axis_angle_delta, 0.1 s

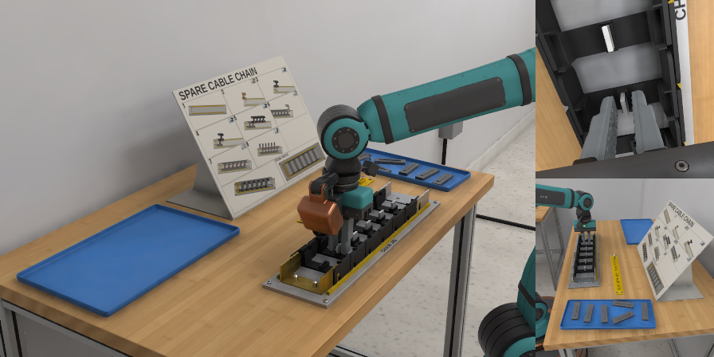R 299 288 882, 0 0 -100, -97 -26 0, 16. Camera -521 1189 1504, 70 -61 -37, -67 -75 -2

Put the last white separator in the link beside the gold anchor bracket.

position: 0.0 0.0 0.5
